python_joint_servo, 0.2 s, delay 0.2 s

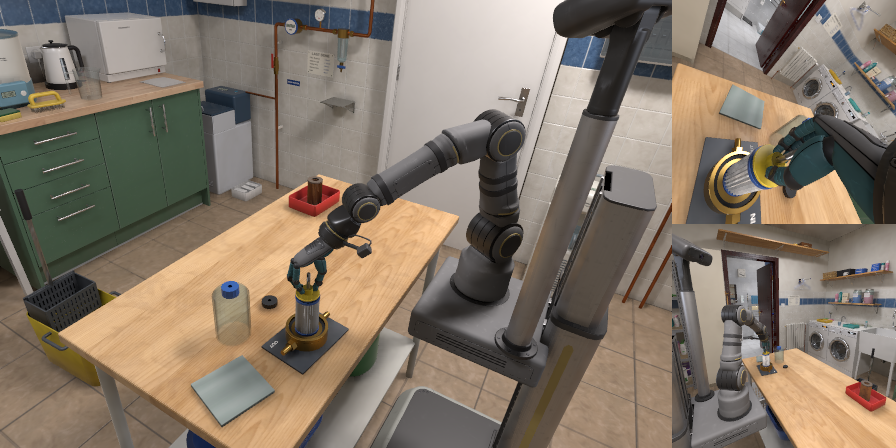R joints -57 8 -8 112 -2 22 7, 358 360 972, 0 2 -100, 71 70 1, 15, tips 13 22 104, 18 50 105, 3 49 105. Torso joints 510. Base. Camera -34 975 1558, 41 -76 -50, -86 -50 6
arm.servo_j([-0.989, 0.147, -0.136, 1.949, -0.041, 0.388, 0.123])
arm.gripper.move(0.015)
arm.move_thumb(0.013, 0.022, 0.104)
arm.move_index(0.018, 0.050, 0.105)
arm.move_middle(0.003, 0.049, 0.105)
torso.move(0.510)
base.move(0.000, 0.000, 0.000)

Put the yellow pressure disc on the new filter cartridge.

arm.servo_j([-0.989, 0.152, -0.135, 1.953, -0.041, 0.378, 0.124])
arm.gripper.move(0.000)
arm.move_thumb(0.013, 0.033, 0.101)
arm.move_index(0.017, 0.042, 0.103)
arm.move_middle(0.004, 0.047, 0.104)
